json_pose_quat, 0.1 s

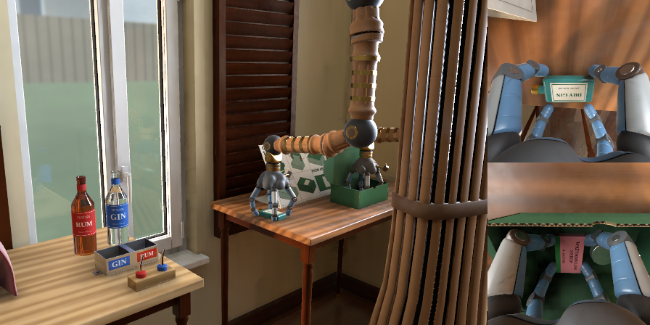R 513 -122 28, 0 0 -100, 41 91 0, 73, tips 0 -46 178, 48 3 178, 3 46 178, -47 -2 178. L 420 396 25, 0 0 -100, -33 -94 0, 110, tips 0 65 179, 65 0 179, 0 -65 179, -65 0 179. Base. Camera -1234 1175 623, 91 -36 -21, -36 -93 1
{"right": {"position": [0.513, -0.122, 0.028], "rotation": [0.002, -0.212, -0.977, 0.001], "gripper": 0.073, "thumb": [0.000, -0.046, 0.178], "index": [0.048, 0.003, 0.178], "middle": [0.003, 0.046, 0.178], "ring": [-0.047, -0.002, 0.178]}, "left": {"position": [0.420, 0.396, 0.025], "rotation": [0.002, 0.986, -0.167, -0.001], "gripper": 0.110, "thumb": [0.000, 0.065, 0.179], "index": [0.065, 0.000, 0.179], "middle": [0.000, -0.065, 0.179], "ring": [-0.065, 0.000, 0.179]}, "base": [0.000, 0.000, 0.000]}

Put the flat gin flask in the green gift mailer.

{"right": {"position": [0.513, -0.122, 0.023], "rotation": [-0.001, -0.212, -0.977, 0.000], "gripper": 0.057, "thumb": [0.000, -0.038, 0.176], "index": [0.035, -0.008, 0.173], "middle": [-0.008, 0.036, 0.175], "ring": [-0.036, 0.007, 0.174]}, "left": {"position": [0.420, 0.396, 0.019], "rotation": [0.001, 0.986, -0.167, 0.000]}}
